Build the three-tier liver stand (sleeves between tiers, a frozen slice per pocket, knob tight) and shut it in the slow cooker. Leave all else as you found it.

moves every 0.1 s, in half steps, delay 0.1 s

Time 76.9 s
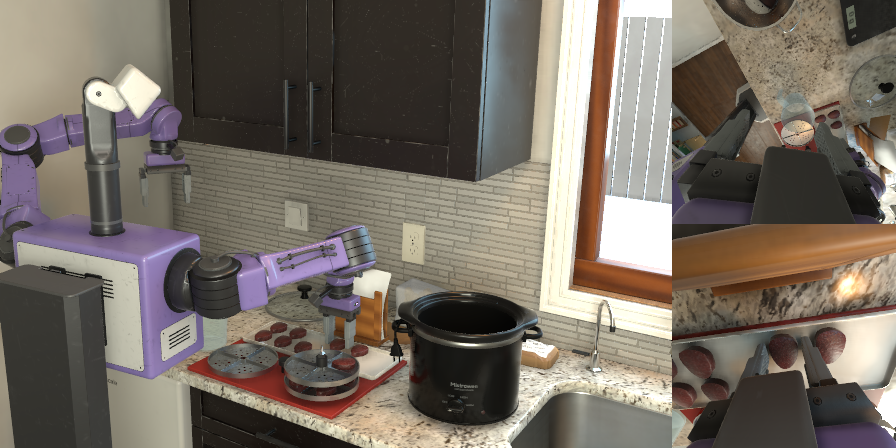C516 R501713721500600500585500447039e505626644 L391629749500600500592500538094e314588718

hold
hold
R500500500500500500495
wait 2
R498486498500498500500e505500488
R498470492500494500500
R490452468500484500500
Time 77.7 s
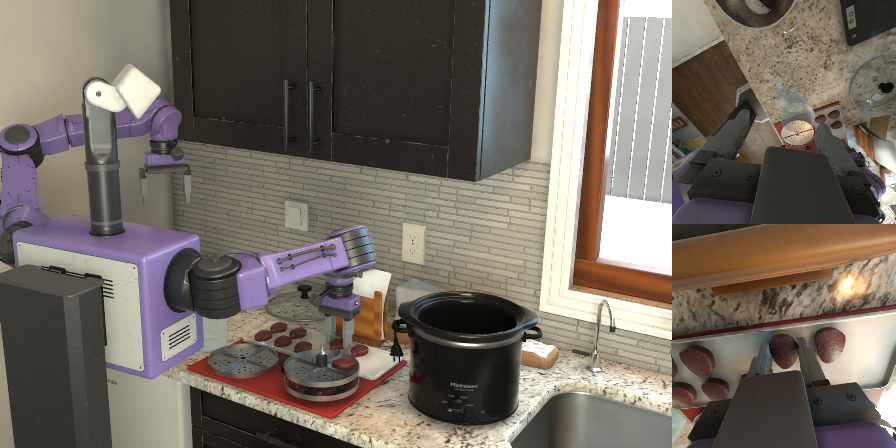C516 R500711721500600500585500448038e505625643 L391629749500600500592500538094e314588718

R481442443500472500500
R472442419500460500500
R467446406500454500500e533478406
R467452398500450500500
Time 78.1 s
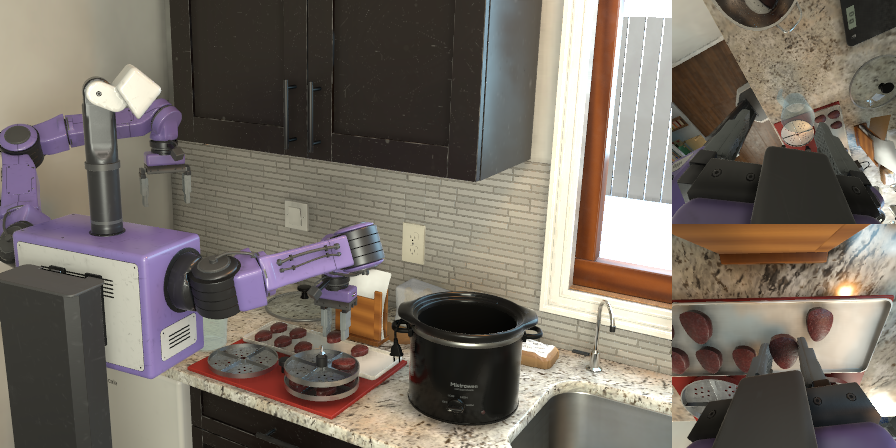C516 R497702711501600501593499464038e510620632 L391629749500600500592500538094e314588718

R465454396498448502500
R464456394498448500500
R464458394498448500500
R465466398498448500500
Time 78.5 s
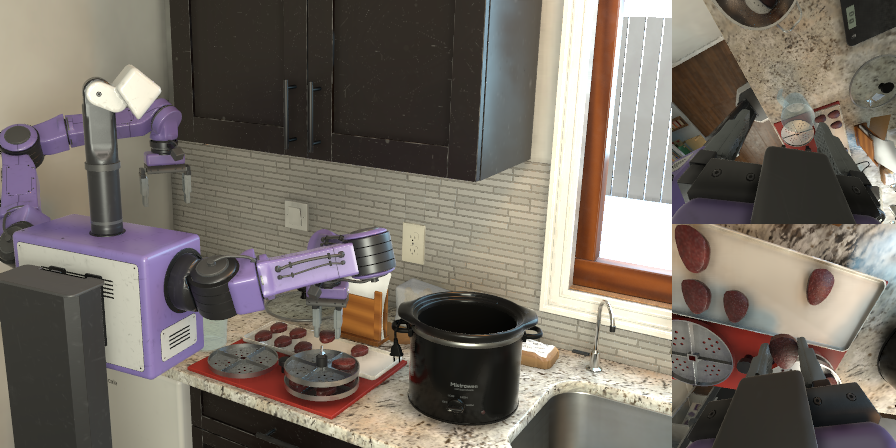C516 R492695694501600501600499491038e514619615 L391629749500600500592500538094e314588718

R467478406498452500500
R476500429498464500500
R486520457498478500500
R493524480e503518484
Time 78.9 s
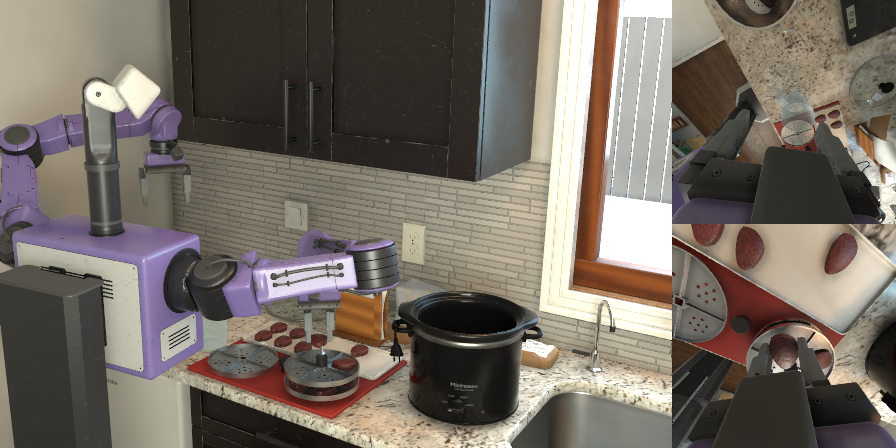C516 R488694682501600501599499513038e514621604 L391629749500600500592500538094e314588718

hold
hold
hold
hold
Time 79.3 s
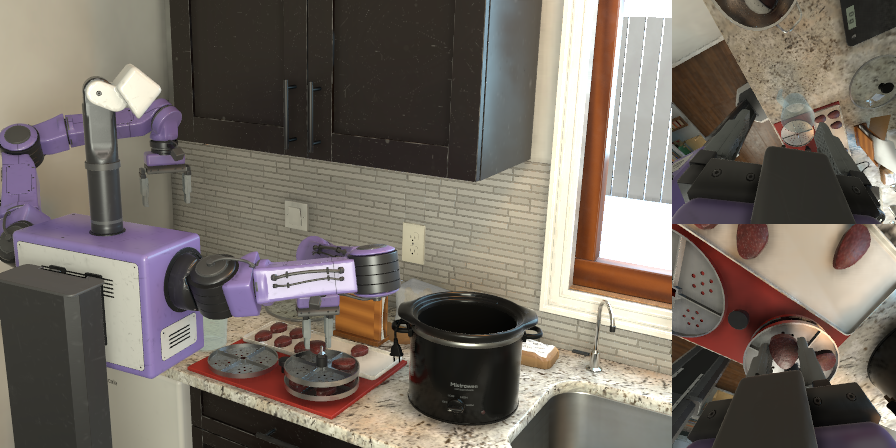C516 R487696681500600500599500515038e515623603 L391629749500600500592500538094e314587718

hold
R500512500500498502500
R500524500498496502500
R500532500498494502500
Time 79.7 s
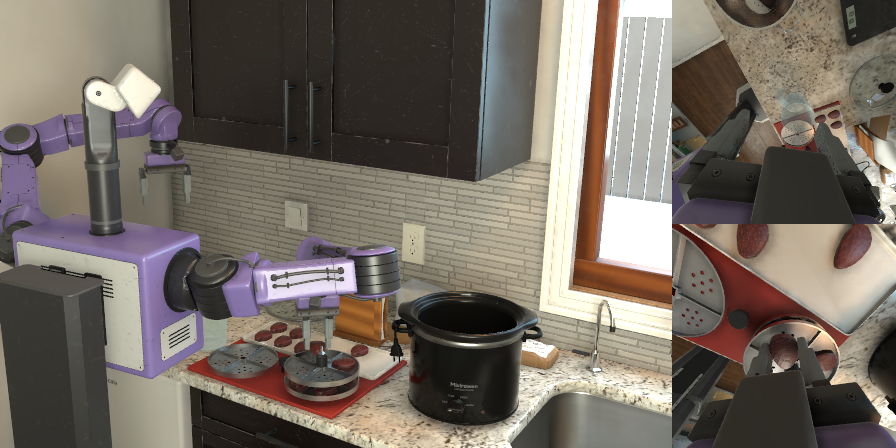C516 R487697681500600500599500515038e515623603 L391629749500600500592500538094e314587718

R500534502500494500510
R500524500500496500507
R500514500
hold
